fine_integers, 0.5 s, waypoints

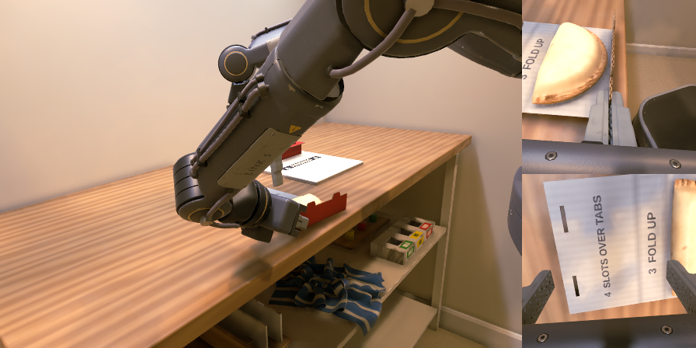R 627 -90 59, -12 5 -99, -90 41 13, 110. L 510 31 28, -35 -78 -52, -91 41 0, 1. Base. Camera 376 590 295, 32 -90 -30, -95 -32 -5
62749,-8950,5949,16563,-25741,-1660,10988,50986,3084,2840,11923,-18447,6701,94,0,0,0

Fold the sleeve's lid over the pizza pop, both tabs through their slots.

63488,-8951,2617,16476,-25553,-2208,10987,50883,3000,3677,12242,-18897,6393,31,-10,-3,-1
